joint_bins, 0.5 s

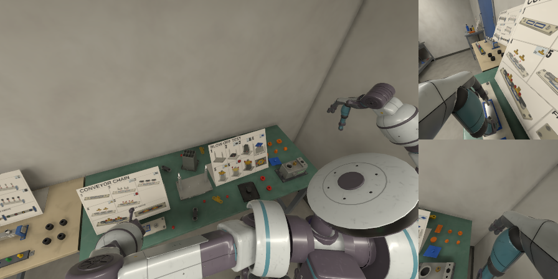R joints 109 57 -53 113 -107 100 -132, 667 -275 1340, 0 0 -100, 100 0 0, 119, tips 21 -14 152, 30 130 154, 6 130 155. L joints 67 126 -105 117 31 -43 156, 131 851 897, 29 9 -95, 40 -92 3, 34, tips 22 -22 153, 21 -96 155, 8 -56 78. Torso joints 495. Base. Camera -167 371 2012, 68 3 -73, 6 -100 1

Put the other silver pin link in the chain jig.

128 128 128 128 128 128 128 255 128 128 128 128 128 128 128 128 128 114 122 140 125 147 120 112 40 128 128 128 128 128 128 128 128 128 128 128 128 128
